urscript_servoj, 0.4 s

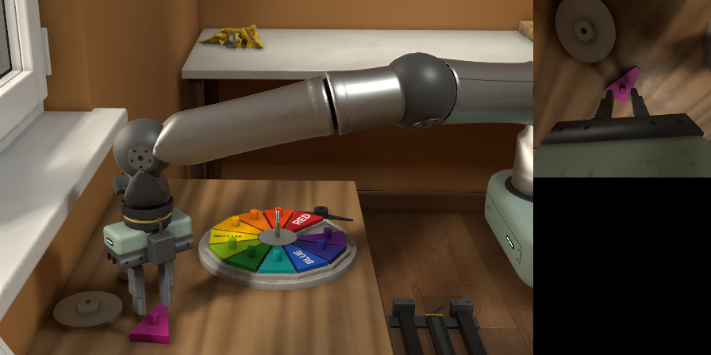R joints -45 76 -58 49 57 77 56, 680 294 51, 0 0 -100, -79 -61 0, 31. Torso joints 496. Base. Camera 500 1226 603, 2 -93 -37, -100 -3 0
servoj([-0.7783, 1.3261, -1.0044, 0.8547, 1.0014, 1.3354, 0.9770])
rq_move(184)
set_torso([0.496])
set_base([0.000, 0.000, 0.0000])

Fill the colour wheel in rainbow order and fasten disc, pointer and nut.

servoj([-0.7864, 1.3637, -1.0312, 0.8585, 1.0483, 1.3216, 0.9645])
